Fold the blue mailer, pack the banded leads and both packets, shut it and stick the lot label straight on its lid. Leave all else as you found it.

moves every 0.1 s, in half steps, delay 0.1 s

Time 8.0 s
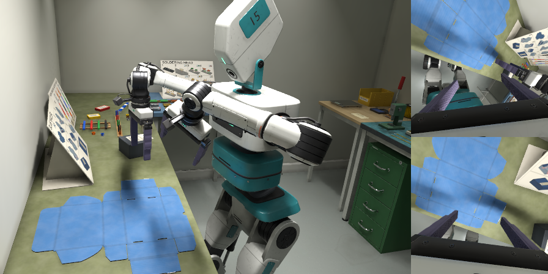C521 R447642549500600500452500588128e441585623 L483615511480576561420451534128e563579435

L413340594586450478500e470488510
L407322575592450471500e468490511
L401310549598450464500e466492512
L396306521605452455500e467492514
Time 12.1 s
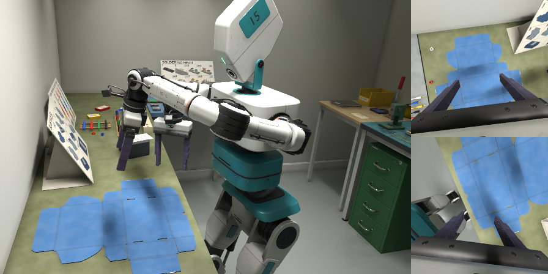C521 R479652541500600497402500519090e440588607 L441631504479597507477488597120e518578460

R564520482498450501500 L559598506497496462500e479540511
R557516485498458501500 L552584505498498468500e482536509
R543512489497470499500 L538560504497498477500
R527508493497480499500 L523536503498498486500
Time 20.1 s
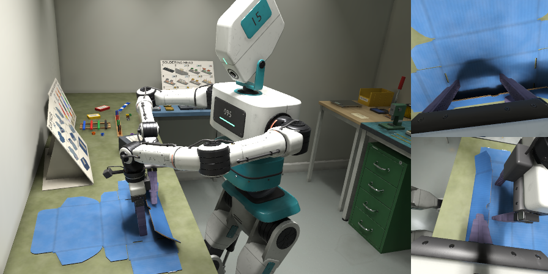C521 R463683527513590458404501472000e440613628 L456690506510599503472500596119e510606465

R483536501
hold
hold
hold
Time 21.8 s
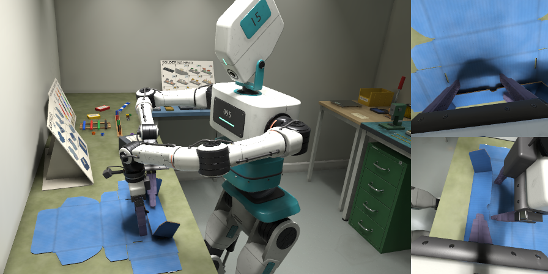C521 R462685526512590458404500472000e440614628 L456689506511599503472500596119e510606465

R514466507507500501500
R532468509510500504500
R548480506518500508500
R555492508525500507500
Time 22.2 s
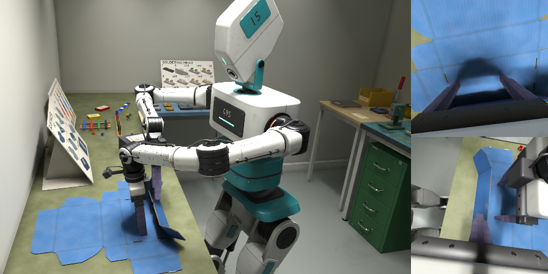C521 R468678528510593464404500473000e439609625 L456689506511599503472500596119e510606465

R555500512524500505500
R548506517521500504500
R529506512512500504500
hold
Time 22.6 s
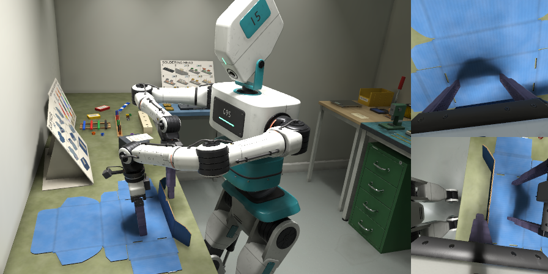C521 R479678531506598480404500472000e438605611 L456689506511599503472500596119e510606465

hold
hold
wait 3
R499504498
hold
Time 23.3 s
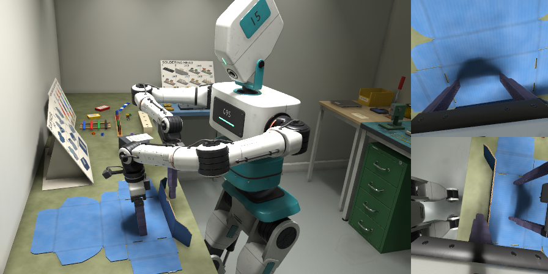C521 R480678531505598480404499473000e438605609 L456689506511599503472500596119e510606465

hold
hold
R482502499502498499500
R469502498504494498500
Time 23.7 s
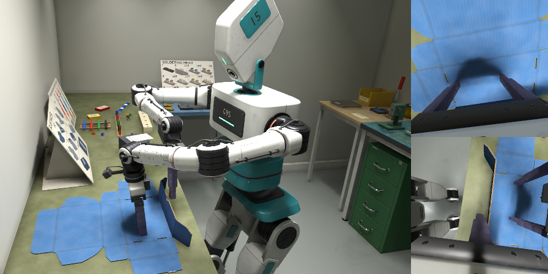C521 R479678531505598480404500472000e438605609 L456689506511599503472500596119e510606465

R467500494497496499500
R472498490490498497500
R466500486482500494500
R455504484477500492500
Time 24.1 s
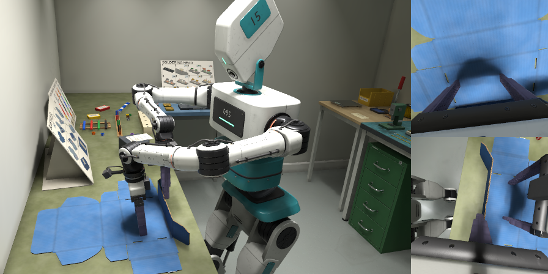C521 R473678530508597477405500470000e438605613 L456689506511599503472500596119e510606465

R450510488477500492500
R451514492478500494500e508514557
R461518494486502497500e506510536
R469520493
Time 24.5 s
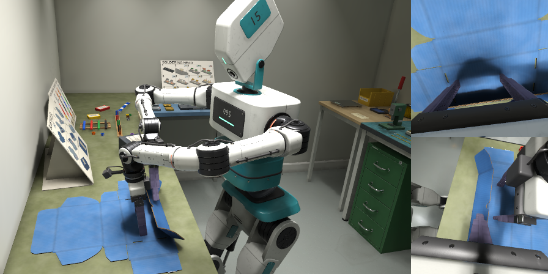C521 R464680528513591461405501469000e440610626 L456689506511599503472500596119e510606465

R478528494
R483536496
R486538497501500502500
R487538499
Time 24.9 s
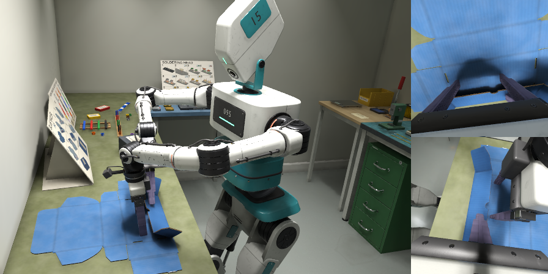C521 R461684527513590459405500470000e440612628 L456689506511599503472500596119e510606465

R492532501
hold
hold
hold
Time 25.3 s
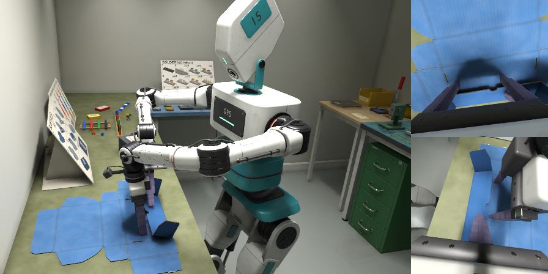C521 R461685527513590458405500469000e440613628 L456689506511599503472500596119e510606465

hold
hold
hold
R491530499
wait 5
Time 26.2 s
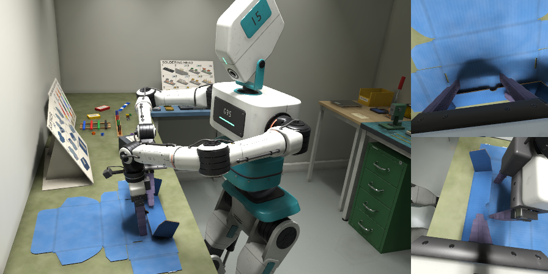C521 R461685527513590459405500469000e440613628 L456689506511599503472500596119e510606465

R493530499
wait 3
R493526499
R496506500
R501482502
R517468504505502502500
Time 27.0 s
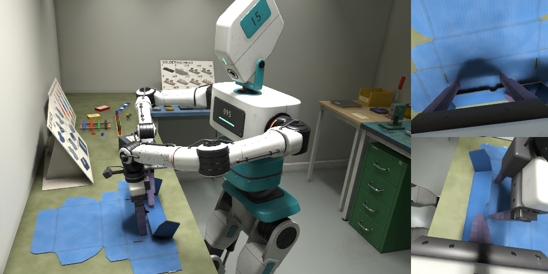C521 R461684527513590460405500469000e440613628 L456689506511599503472500596119e510606465

R534468508510502504500
R551480507519500505500
R556492509525498507500e493470425
R554502515525498507500
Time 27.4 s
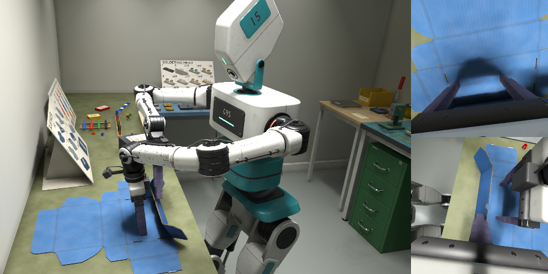C521 R469677529510595469405500470000e439609623 L456689506511599503472500596119e510606465

R549506519520500507500
R529506514
R508502503504500500500
R497502499
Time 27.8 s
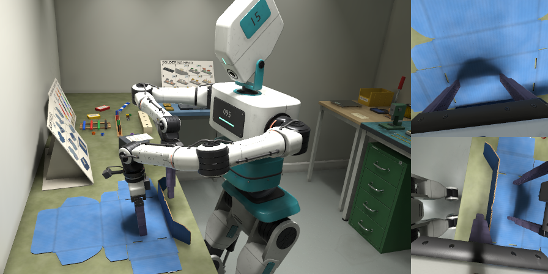C521 R478678532505598480405499470000e438605611 L456689506511599503472500596119e510606465

hold
hold
R495492504497506497540 L510530503502502499500
R494480511495512493540 L512530502501502502500
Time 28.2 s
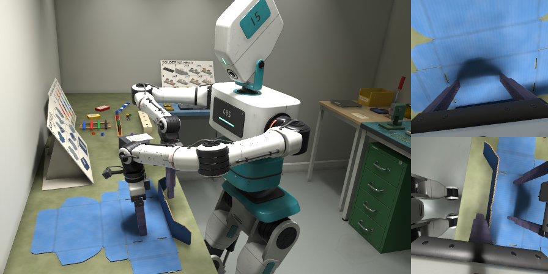C521 R478678532506598480404500471000e438605610 L456689506511599503472500596119e510606465

R489468520492518490540 L509530501499502503500
R484458524488524487540 L509530501501502502500
R478458526490530487540 L509528501499502503500
R471464525495532489529 L509528501499502503500
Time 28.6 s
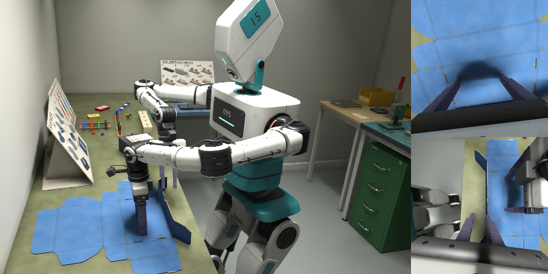C521 R475669537509596472401505486042e439603622 L456690506505600501472500596119e511605463

R463478522501534491500 L509528501499502503500
R456492520505534491500 L509528501501502502500
R451500518510534492500e505490517 L509528501501502502500
R452502515512534493500e502486510 L509528501499502503500
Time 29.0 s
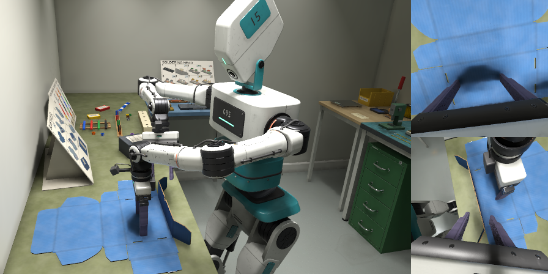C521 R467665542508595471402512512060e441602633 L456690506500600500472500596119e513604461

R452502515513534495500 L509528501499502503500
R451504518513534495500 L509528501498502505500
R450504516510534494500 L509528501498502505500
R452504515510534494500 L509528501498502505500
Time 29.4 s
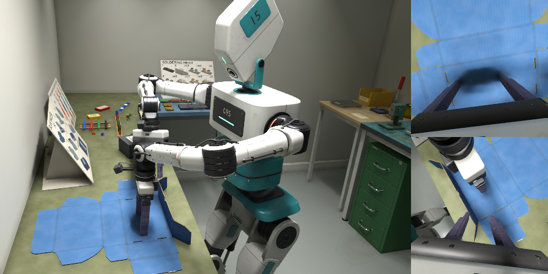C521 R457665546506597478409515539060e441600635 L456690506494600498472500596119e514603459

R450508514511534495500 L509528501498502505500
R445512509511534495500 L509530501499502503500
R440522507509534496500 L509530501500502500500
R434532503508536499500
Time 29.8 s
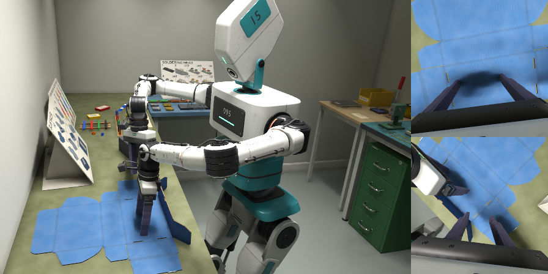C521 R446667549505599484423514562060e441600635 L456689506489599497472500596119e515603458

R432538502508536499500
R431538500508534499500
R430538498508534499500e493506477
R432540498508536499500e495504476
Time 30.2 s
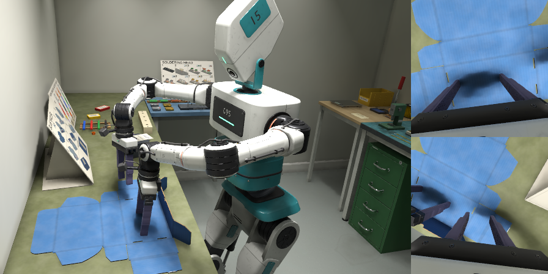C521 R431675550503599489443511582060e440603632 L456689506489599497472500596119e515603458

R434540497506536500500 Le500506500
R436540498506532500500
R454542497504522498500
R474542494502514499500
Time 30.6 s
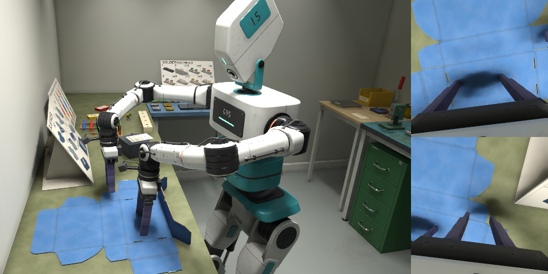C521 R417683549502600493466507594060e439605625 L456689506489599497472500596119e515602458

R489534494
R497524493501502502500
R500516494
R501510491
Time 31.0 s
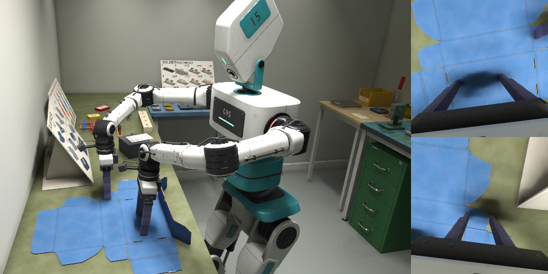C521 R415690548502600494470506595060e439608622 L456689506489599497472500596119e515602458

R502506488
R504506483
R503506481
R504504483
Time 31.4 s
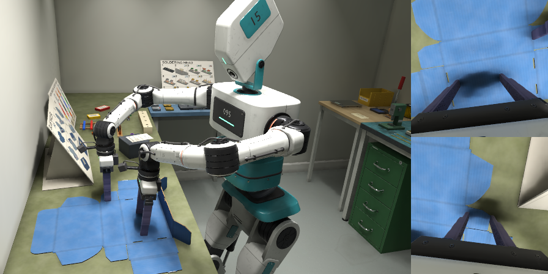C521 R416690547501600496470504595063e439608620 L456689506489599497472500596119e515602458

R502498484
R504492483
R504486483
R503480481
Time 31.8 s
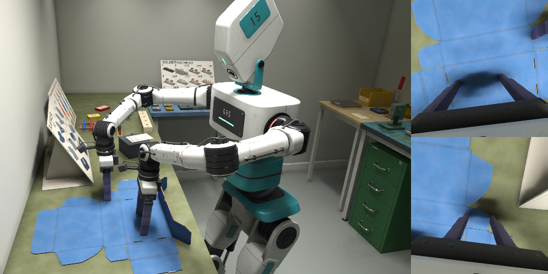C521 R416689547501600496471504595063e439608619 L456689506489599497472500596119e515602458

R504472479 L509530501
R507466475
R509464470
R512466465
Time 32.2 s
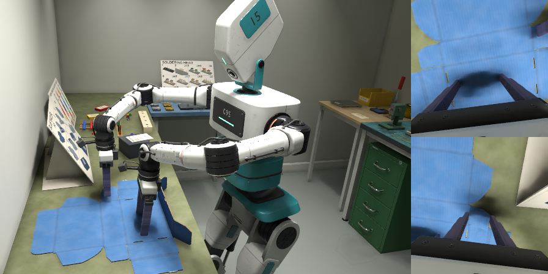C521 R416683545501600496471504596063e438606619 L456689506489599497472500596119e515602458

R513472458e498480479
R512478461e498486479
R505494481e500500500
R496512510e499508520
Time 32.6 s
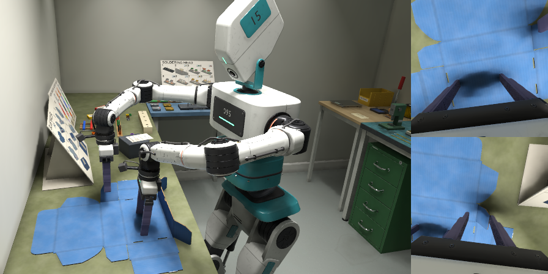C521 R418675540501600496470504595062e438602614 L456689506489599497472500596119e515602458

R489532531e500512537
R487548536
R491554525
R494550511
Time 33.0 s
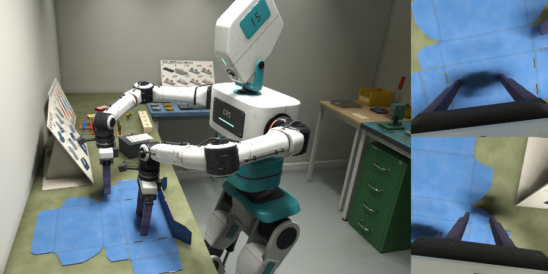C521 R416683546502600494470506595060e438605620 L456689506489599497472500596119e515602458

R502522488
R508492471
R509472464
R512464456499500498500
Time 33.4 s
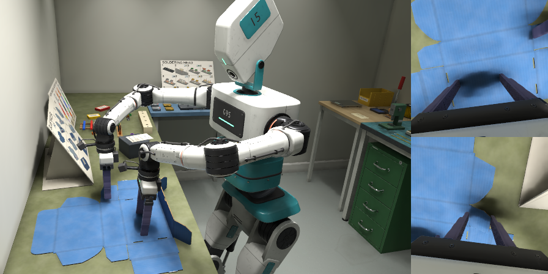C521 R417685544502600495470505595062e438607619 L456689506489599497472500596119e515602458

R514470449502498488500
R511484454506498478500
R503504471508498471500
R495522489509498468500
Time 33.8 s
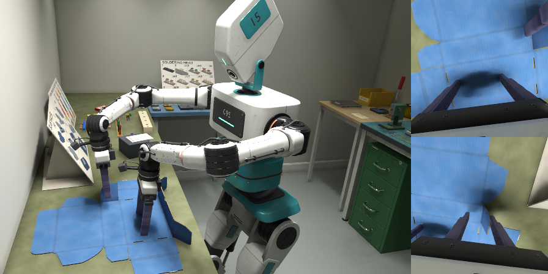C521 R419679535513599498470506595061e438605607 L456689506489599497472500596119e515602458

R489522505511498469500
R487514512510498472500
R490508508505500481500
hold
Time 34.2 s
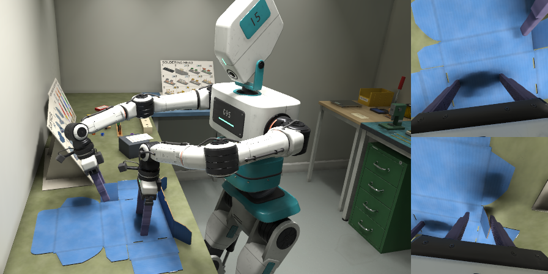C521 R418683536535594505470506595060e442611591 L456689506489599497472500596119e515602458

hold
hold
hold
hold
hold
